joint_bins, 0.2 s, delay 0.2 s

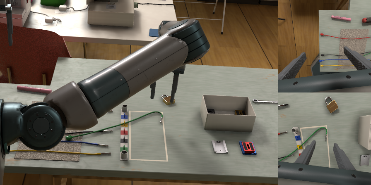R joints -40 118 14 80 119 -67 19, 549 -660 831, 1 0 -100, -38 -92 -1, 60. L joints 109 2 -91 65 108 -98 64, 653 -64 1007, 0 0 -100, 0 -100 0, 128. Torso joints 552. Camera -817 -268 1725, 83 -18 -53, -17 -98 7

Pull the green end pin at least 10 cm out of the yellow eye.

128 128 128 128 128 128 128 121 128 128 128 128 128 128 128 255 128
